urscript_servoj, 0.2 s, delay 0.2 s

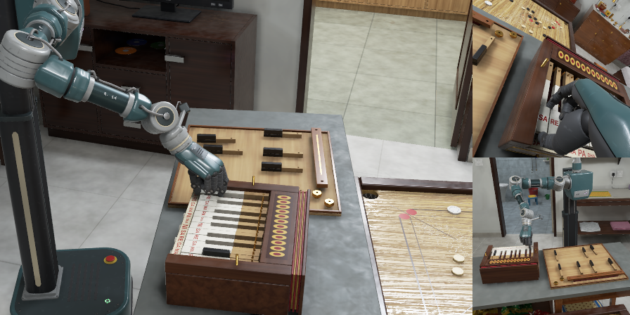R joints 49 100 -77 105 56 -30 58, 429 -513 112, 6 7 -100, 90 -43 2, 23, tips 14 21 125, 21 74 126, 6 43 74, -10 40 66, -21 39 60. Torso joints 728. Base. Camera 310 -1855 960, 12 86 -49, 99 -12 2
servoj([0.8477, 1.7398, -1.3368, 1.8394, 0.9751, -0.5310, 1.0140])
rq_move(193)
set_thumb([0.014, 0.021, 0.125])
set_index([0.021, 0.074, 0.126])
set_middle([0.006, 0.043, 0.074])
set_ring([-0.010, 0.040, 0.066])
set_little([-0.021, 0.039, 0.060])
set_torso([0.728])
set_base([0.000, 0.000, 0.0000])

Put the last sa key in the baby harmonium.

rq_move(190)
set_thumb([0.014, 0.020, 0.125])
set_index([0.021, 0.076, 0.126])
set_middle([0.006, 0.044, 0.074])
set_base([0.000, 0.000, 0.0002])
